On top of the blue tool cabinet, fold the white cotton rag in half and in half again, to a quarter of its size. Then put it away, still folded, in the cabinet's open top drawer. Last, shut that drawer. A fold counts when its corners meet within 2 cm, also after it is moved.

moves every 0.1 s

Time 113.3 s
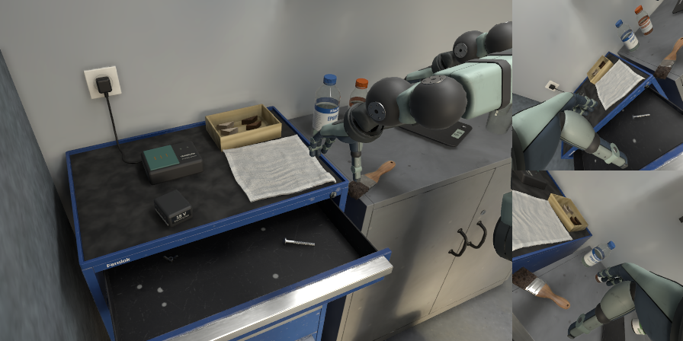C538 R594621474500600500448500586081t513490603i518589604m503590605r489590602e673567450 L534612402500600500551500414081t513510603i518411604m503411605r489410602e605557389

R502499500 L502499500
L503506508500505500500t500497501i500503501m500504500r500504500e497500499
L504515522500513500500t500493501i500507501m500507500r500507500e493501499
R501500499 L504522530500517500500t500490501i500510501m500510500r500510500e489502500
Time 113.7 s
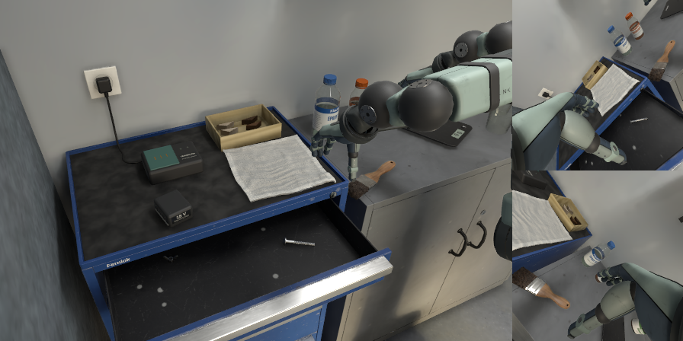C538 R594621474500600500448500586081t513490603i518589604m503590605r489590602e673567450 L535616408500600500540500408077t513505605i518417606m503416605r490415602e604557389

L505524534500519500500t500489500i500510500m500511500r500510500e486503501
L505523534500519500500t500489500i500510500m500511500r500511500
L506523533500519500500t500489500i500510500m500511500r500511500
L506523532500518500500t500489500i500511500m500511500r500511500e480507505
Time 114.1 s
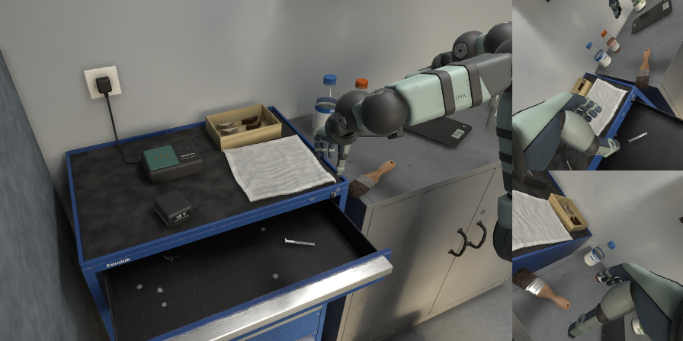C538 R594622474501600500448500586081t513490603i518589604m503590605r489590602e673567450 L536627422500600499513499401050t513492605i518430606m503430605r490429602e597559391

L506523533501518500500t500496500i500501500m500501500r500505500e479508505
L505522532501518501500t501486498i500506499m500503499r500505500e477512510
L505524532500519501500t500499500i500502500m500503500r500502500e476513509
L505524532500517500500t500499500i500501500m500501500r500502500e476514509
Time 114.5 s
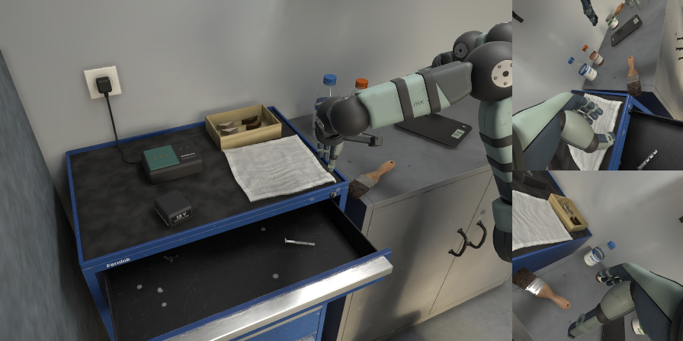C538 R594621474500600500448500586081t513490603i518589604m503590605r489590602e673567450 L538638437500600500485500401036t513484604i518435605m503434605r490435602e588563394

L505524532500515500500t500490498i500507499m500504499r500501500e478518514
L505524531500513500500t500501500i500502500m500502500
L505525530500511500500t500496500i500503500m500502500
L505525529500510501500t500506501i500498501m500500501
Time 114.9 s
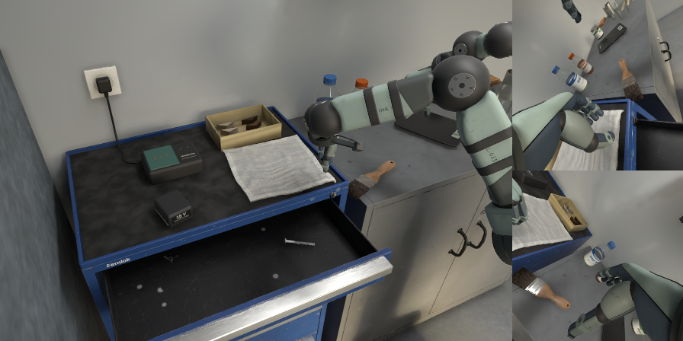C538 R594621474501600500448500586081t513490603i518589604m503590605r489590602e673567450 L540649451500600499467499406031t513481604i518438605m504436605r490436602e580571401

L505526530501510501500i500498500
L504518522501507500500
L503508509500503500500
R502499499
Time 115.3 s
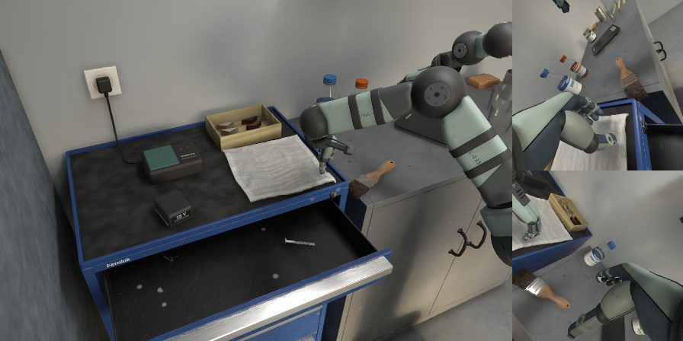C538 R594622474501600500448500586081t513490603i518589604m503590605r489590602e673567450 L540656459500600500459500409036t513485604i518436605m504436605r490436602e576578406

hold
hold
L501499500
L501501501
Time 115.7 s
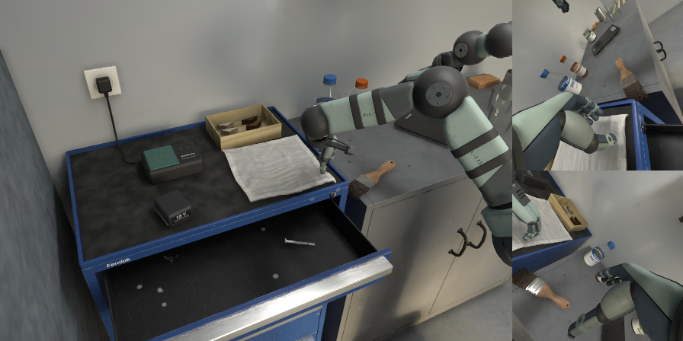C538 R594621474500600500448500586081t513490603i518589604m503590605r489590602e673567450 L541656458500600500459500409036t513485604i518436605m504436605r490436602e576578406

L501509502
L501516504
L501518504
L501516503
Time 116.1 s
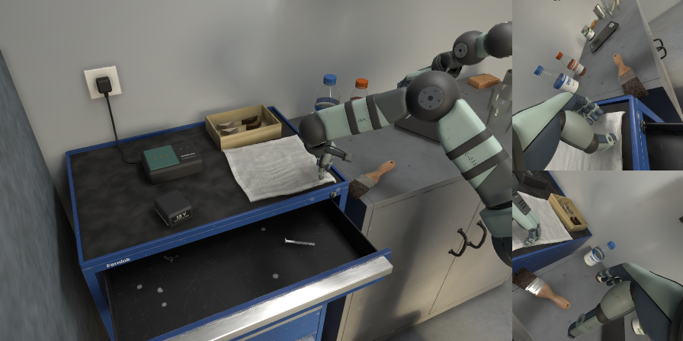C538 R594621474501600500448500586081t513490603i518589604m503590605r489590602e673567450 L540662460500600500459500409036t513485604i518436605m504436605r490436602e574581408

L502514502
L502511500
L502506499
hold
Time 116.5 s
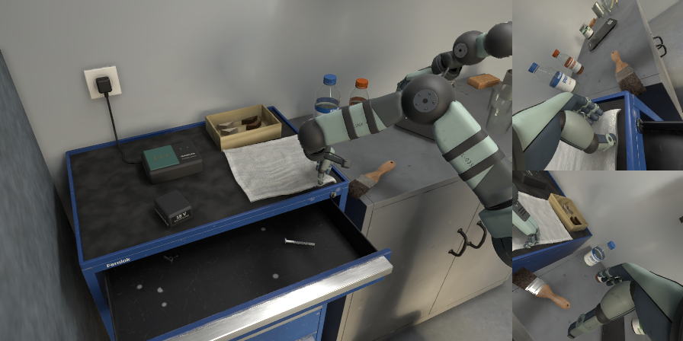C538 R594621474501600500448500586081t513490603i518589604m503590605r489590602e673567450 L541666460500600500459500409036t513485604i518436605m503436605r490436602e574584410

hold
hold
L501503500t499500500
L501505500
hold
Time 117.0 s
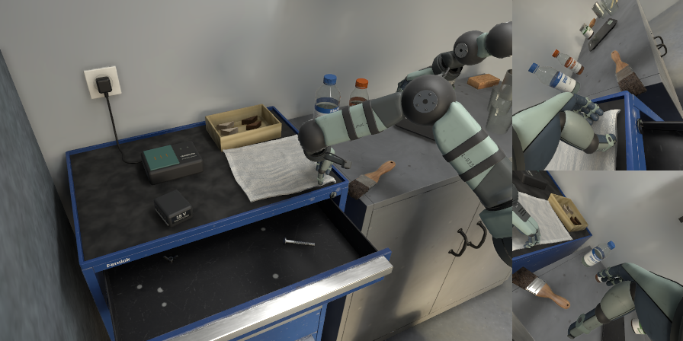C538 R594621474500600500448500586081t513490603i518589604m503590605r489590602e673567450 L541667461500600501459500409036t513485604i518437605m504437605r490436602e573584410

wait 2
Lt500497500i500503500m500503500r500504500
L501503499t500495500i500504500m500504500r500505500
Li500504500r500505500
Lt500495500i500504500m500504500r500505500
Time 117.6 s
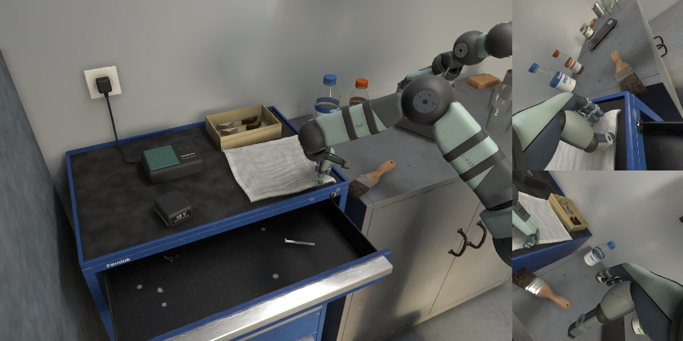C538 R594621474501600500448500586081t513490603i518589604m503590605r489590602e673567450 L541667461500600501459500409030t512482605i517440605m504440605r490440602e573584410

Lt500495500i500504500m500504501r500505500
Li500504500m500504501r500505500
Lt500495500i500504500m500504500r500505500
Lt500495500i500504500m500505500r500505500
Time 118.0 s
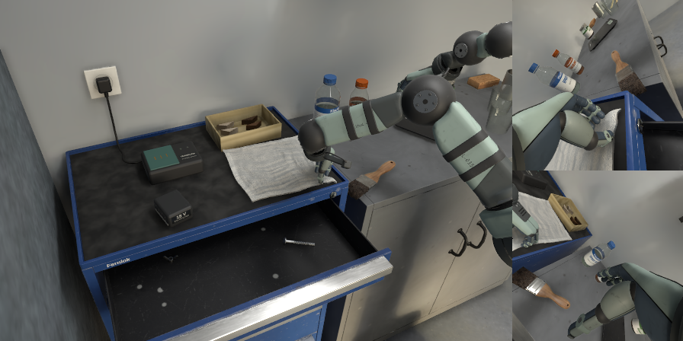C538 R594621474500600500448500586081t513490603i518589604m503590605r489590602e673567450 L541667461500600501459500409022t512478605i517444605m504444605r490446602e573584410

Lt500495500i500504500r500505500
Lt501494500i500504501m500504501r500505500
L501503499t501494500i500504501m500504501r500505500
L501502499t501494500i500505500m500505500r500505500
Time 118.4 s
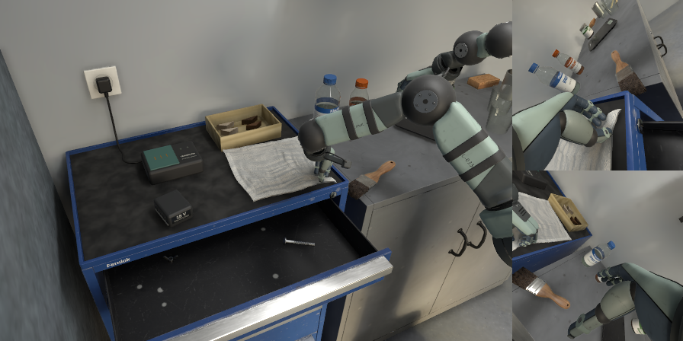C538 R594621474500600500448500586081t513490603i518589604m503590605r489590602e673567450 L541667461500600500459500409011t512473605i517449606m504449605r490453602e573584410

Lt500494500i500507500m500505500r500506500
Lt500494500i500507500m500505500r500506500
Lt500493499i500507499m500505500r500506500
L501502499t500492499i500508498m500505500
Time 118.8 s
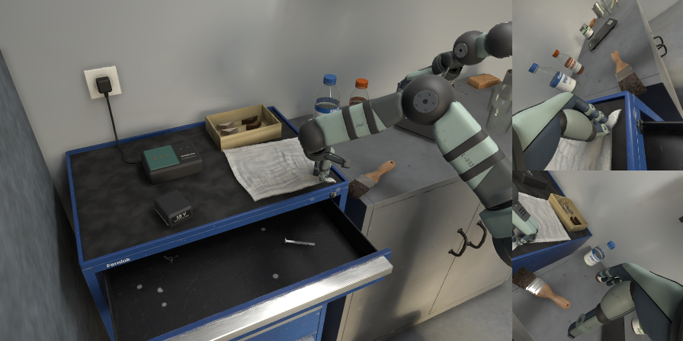C538 R594621474500600500448500586081t513490603i518589604m503590605r489590602e673567450 L541666461500600500459500409002t512469606i518455606m504454606r489460603e573584410

L501502499t500496499m500506500
Lt501490497m500503499
L501501498t502477491i499513495m500506496
L503497497t504466484i498518491m501509494
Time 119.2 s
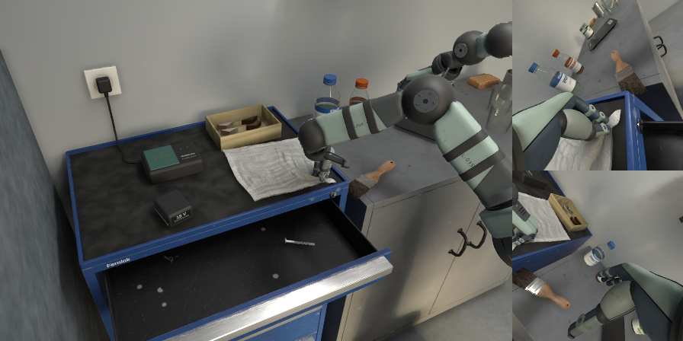C538 R594621474500600500448500586081t513490603i518589604m503590605r489590602e673567449 L541666461500600500459500409000t512469606i519457606m503457606r490462603e573584410

L506491497t504463481i496520490m501510495
L508487497
L509485496
L511485495
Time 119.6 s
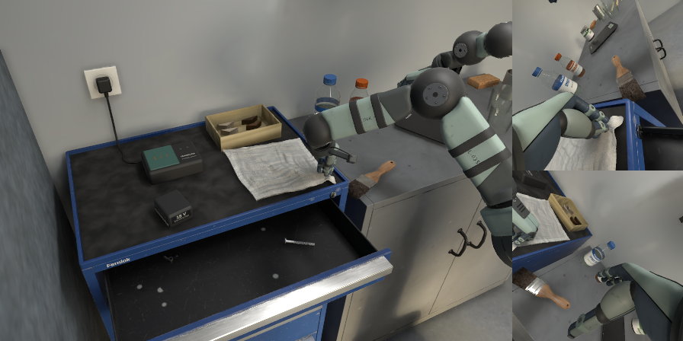C538 R594621474500600500448500586081t513490603i518589604m503590605r489590602e673567450 L543661459500600500459500409000t511464605i519456606m503456607r490462603e576580409

L511486495
L508491497t506474484m501510494
Lt506475486i497517491
hold
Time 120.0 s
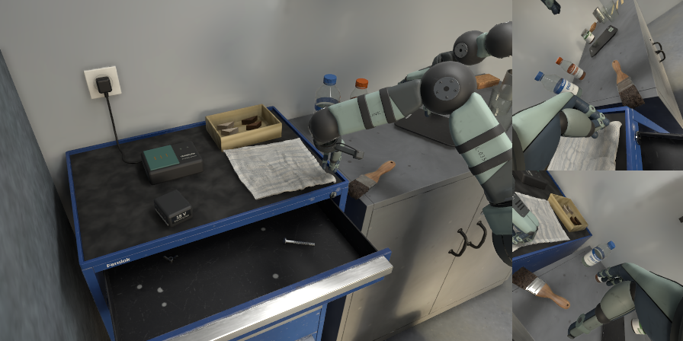C538 R594621474501600500448500586081t513490603i518589604m503590605r489590602e673567449 L546659458500600500459500409000t512458603i518460605m506456606r490462603e579577408

Lt501500500i499501499m498504498r500496500
Lt501501500m497503498
Lt503489495i498508497m498507497
L503499499t504482491i498513495m500508496
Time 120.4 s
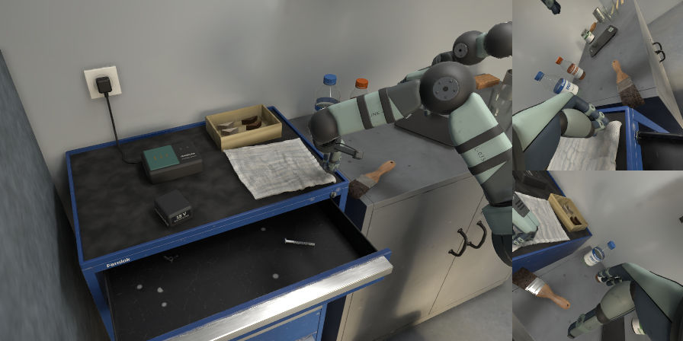C538 R594621474501600500448500586081t513490603i518589604m503590605r489590602e673567450 L546659458500600500459500409000t510459603i518458605m503457606r490458603e579577408

L503498499t503489494i499509496m500506497
Lt502502500i501500500m500502499
Lt501505501i501497501m500501499
Lt501501500i500499500m501502499
Li500501500
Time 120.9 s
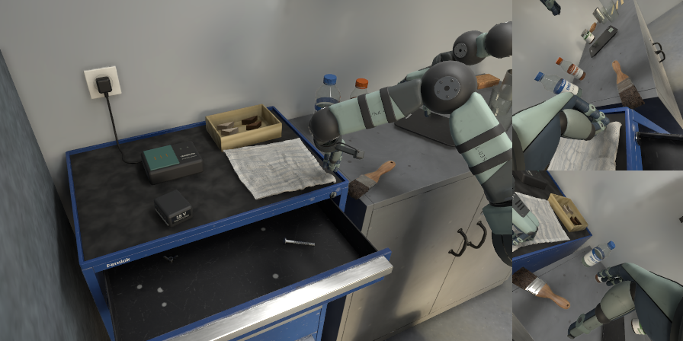C538 R594621474501600500448500586081t513490603i518589604m503590605r489590602e673567450 L546658458500600500459500409000t510460603i519459605m502457606r490458603e580577408

Lt501501500i501499500
Lt500510503i501489503m500505496r500502498
Lt498525504i500473503m502511480r502511487
Lt499542502i497463501m502508466r503514469
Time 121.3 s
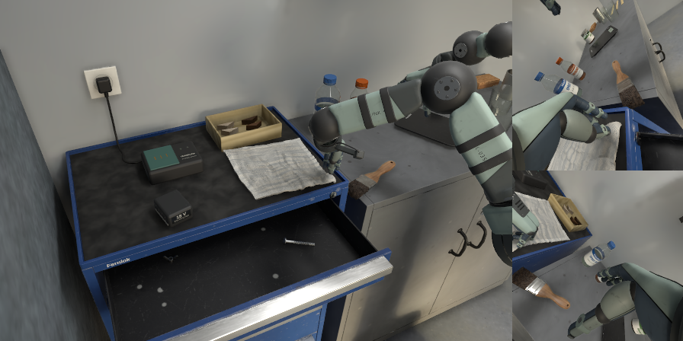C538 R594621474501600500448500586081t513490603i518589604m503590605r489590602e673567450 L546658458500600500459500409010t510476606i520441609m505466593r491466594e580577408

Lt497540497i496469497m502501465r502507463
Lt502528496i496476496m500496480r500498471
Li496485496
Li497491497m500499497
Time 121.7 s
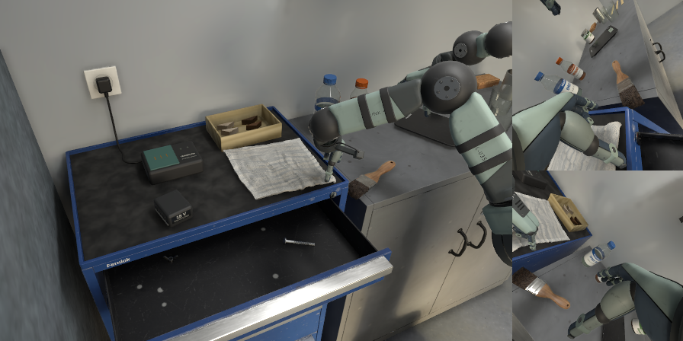C538 R594621474501600500448500586081t513490603i518589604m503590605r489590602e673567450 L546658458500600500459500409059t511510603i514413605m505464565r492468558e580577408

Lr500498497
L500500500t501498501i499505502m500499498
L497501502500499500500t501493502i499510502m500500499r500499498
L494502503500498500500t501490501i499510501
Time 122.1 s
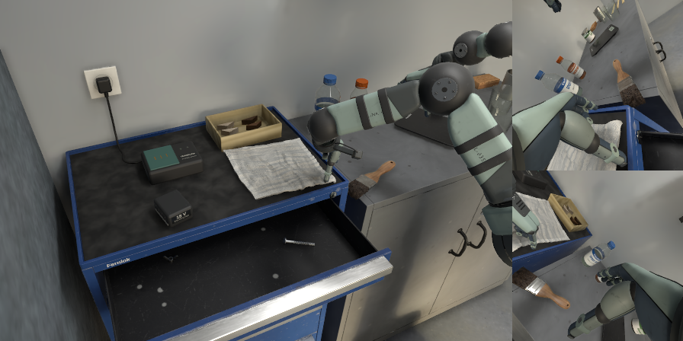C538 R594621474501600500448500586081t513490603i518589604m503590605r489590602e673567450 L545659459500600500460500408053t512507604i513419606m505463563r492466556e579577408

L493502503500498500500t501489501i500505500
L493501503500498500500t500496500i500503500
L493501502500498500500t500496500i500504500
L493502502500498501500t500498500i500502500
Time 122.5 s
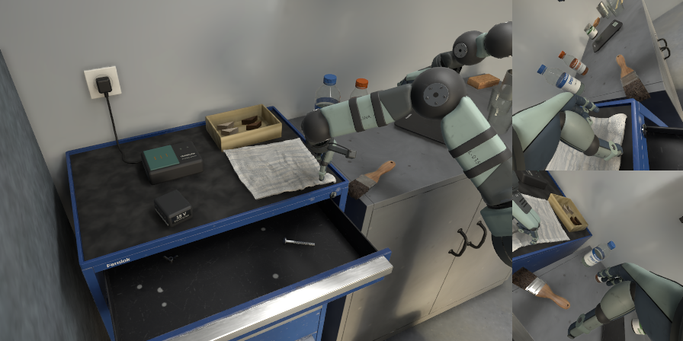C538 R594621474501600500448500586081t513490603i518589604m503590605r489590602e673567450 L541660460500600500463500407042t513499605i513424606m505463563r492466556e576579408

L493503503t500488500i500511500m500500498r500500498
L495503503501498500500t500499500i500501500m500500499r499500500
L497505501t500496500i500505500r499500500
L499507500t500503500i500496500m500500501r500500501
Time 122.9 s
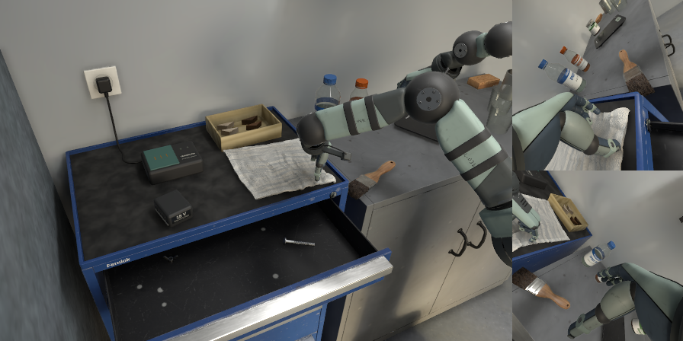C538 R594621474501600500448500586081t513490603i518589604m503590605r489590602e673567450 L538662461500600500465500406035t513493605i513429606m505463562r491466555e574582408

L500508500
L501509500
L502510500
L502508500
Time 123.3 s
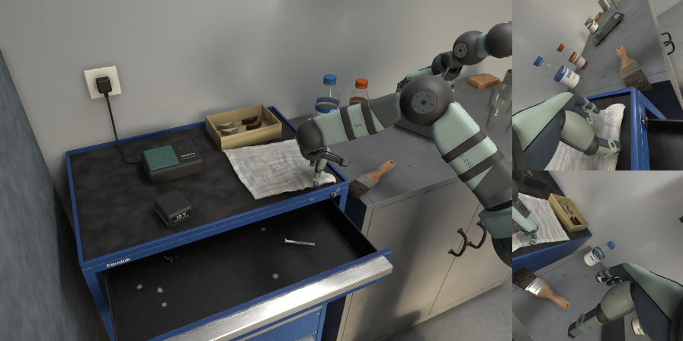C538 R594621474501600500448500586081t513490603i518589604m503590605r489590602e673567450 L538667461500600500465500406038t513495605i513426606m505463562r492466555e573584409

Lt500501500i500499500
Lt500495500i500504500m500500499r500500499
Lt500490500i500509500m500500497r500500497
Lt501487499i501513499
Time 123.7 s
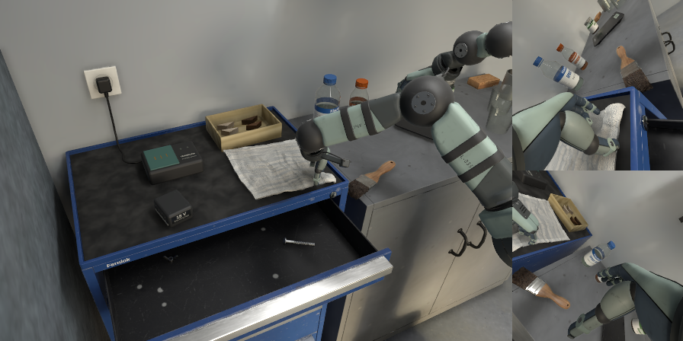C538 R594621474500600500448500586081t513490603i518589604m503590605r489590602e673567450 L538667461500600501465501406034t512492605i512429606m505463561r492466554e573584409

Li501510499m500500497
Lt501492499i501507499m500500497r500500498
Lt500495500i500504500r500500498
Lt500497500i500502500m500500497r500500498
Li500502500m500500499r500499499
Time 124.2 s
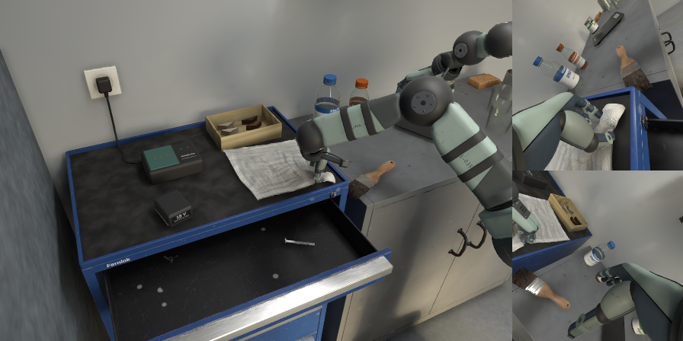C538 R594621474501600500448500586081t513490603i518589604m503590605r489590602e673567450 L538667461500600501465501406017t513481604i513439605m505463556r492466551e573584409

Lt500491498i500509498
Lt501481495i502519495
Lt503472490i504527490m500500499r500499499
Lt503477491i504521491m500499498r500499498
